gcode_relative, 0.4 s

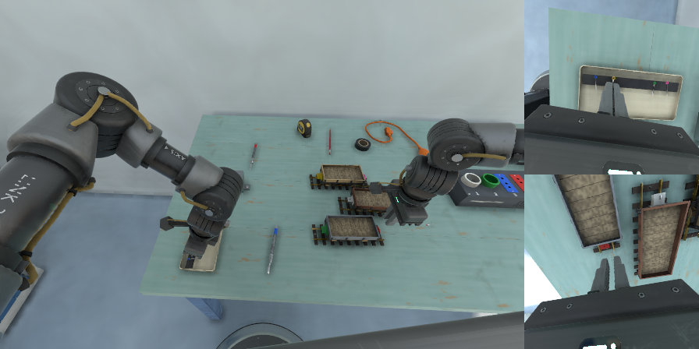R 404 -405 909, 4 -4 -100, 99 -11 4, 10. L 408 152 861, 11 36 -93, 96 -29 0, 1. Base. Head -6 50. Camera 127 -7 1484, 64 -7 -76, -11 -99 0

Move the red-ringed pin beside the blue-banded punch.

T1 G91 G1 X4.6 Y-82.8 Z-3.0 A1.0 B0.9 C2.7 S10.0
T2 G91 G1 X0.0 Y0.0 Z-0.5 A0.0 B0.0 C0.0 S0.0
